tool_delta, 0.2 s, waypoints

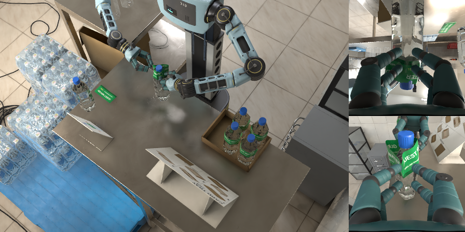R -215 1620 1152, 76 32 -57, -60 0 -80, 16, tips 18 -16 131, 19 16 131, -19 16 131, -19 -16 131. L -127 1628 1077, -53 57 63, -76 0 -65, 16, tips 19 16 131, 19 -16 131, -19 -16 131, -19 16 131. Base. Camera 1840, -4 88 47, 100 5 0

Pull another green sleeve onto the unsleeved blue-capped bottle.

R495500499500480500499t500500500i500501500m500500500r500500500 L506500501500500500501i500500500r500500500 B500500500
